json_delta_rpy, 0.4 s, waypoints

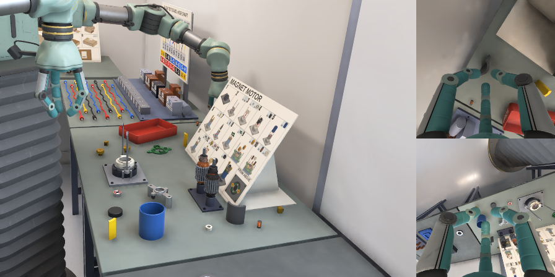R 441 -97 1082, 0 0 -100, 0 100 0, 24, tips 0 -20 147, 17 10 147, -17 10 147. L 470 630 888, 10 12 -99, 39 -92 -8, 24, tips 0 20 146, 17 -10 146, -18 -10 146. Base. Camera 1136 -722 1378, -44 83 -36, 87 49 8

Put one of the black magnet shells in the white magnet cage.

{"right": {"position": {"x": 0.1, "y": 0.0, "z": -0.1}, "thumb": {"thumb_x": 0.0, "thumb_y": -0.3, "thumb_z": 0.0}, "index": {"index_x": -0.2, "index_y": 0.5, "index_z": 0.2}, "middle": {"middle_x": 0.2, "middle_y": 0.5, "middle_z": 0.2}}, "left": {"position": {"x": 1.1, "y": -1.6, "z": -40.1}, "rotation": {"roll": 0.0, "pitch": 0.1, "yaw": 3.0}, "thumb": {"thumb_x": 0.0, "thumb_y": -0.2, "thumb_z": -0.2}, "index": {"index_x": 0.3, "index_y": -0.2, "index_z": 0.1}, "middle": {"middle_x": -0.2, "middle_y": -0.2, "middle_z": 0.1}}, "base": {"forward": 0.1, "left": 0.0, "turn_left": 0.0}}
